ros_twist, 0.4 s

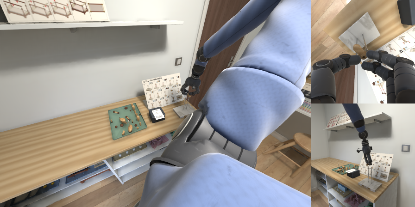R 277 -845 211, 15 -17 -97, 94 32 9, 6, tips 0 -17 159, 15 16 161, -15 7 159. Base. Head -56 40. Camera 98 -80 723, 43 -63 -64, -83 -56 0

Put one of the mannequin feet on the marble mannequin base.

twist: {linear: {x: 0.016, y: 0.010, z: -0.011}, angular: {x: 0.03, y: 0.00, z: 0.00}}
gripper: {position: 0.000}
thumb: {thumb_x: 0.000, thumb_y: 0.000, thumb_z: 0.000}
index: {index_x: 0.000, index_y: 0.000, index_z: 0.000}
middle: {middle_x: 0.000, middle_y: 0.000, middle_z: 0.000}
cmd_vel: {linear: {x: 0.000, y: 0.000}, angular: {z: 0.000}}
head: {pan: 0.00, tilt: 0.00}
